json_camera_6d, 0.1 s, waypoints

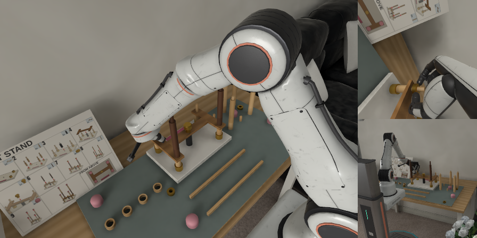R -94 69 938, 45 35 82, -70 -43 57, 12, tips 24 43 154, 25 89 156, 9 64 89, -15 61 80, -31 59 72. Base. Camera 781, -9 -76 -65
{"arm": {"position": [-0.094, 0.069, 0.938], "rotation": [-0.556, 0.830, -0.048, -0.696, -0.433, 0.572], "gripper": 0.012, "thumb": [0.024, 0.043, 0.154], "index": [0.025, 0.089, 0.156], "middle": [0.009, 0.064, 0.089], "ring": [-0.015, 0.061, 0.080], "little": [-0.031, 0.059, 0.072]}, "base": [0.000, 0.000, 0.000]}

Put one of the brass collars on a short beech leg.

{"arm": {"position": [-0.094, 0.076, 0.943], "rotation": [-0.554, 0.831, -0.049, -0.700, -0.433, 0.568], "gripper": 0.000, "thumb": [0.025, 0.049, 0.152], "index": [0.026, 0.084, 0.155], "middle": [0.009, 0.064, 0.089], "ring": [-0.015, 0.062, 0.079], "little": [-0.030, 0.059, 0.073]}, "base": [0.001, 0.000, 0.000]}
